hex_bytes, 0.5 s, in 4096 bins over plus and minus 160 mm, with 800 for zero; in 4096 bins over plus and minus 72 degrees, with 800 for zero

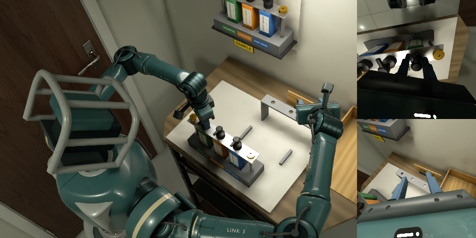R 224 914 665, 4 57 82, 100 0 -5, 48. L -116 1015 708, 0 100 1, -41 -1 91, 31. Base. Camera 1203, -16 80 58, 98 20 0

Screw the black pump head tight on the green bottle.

80080080080080080090580080080080180080C909800800800
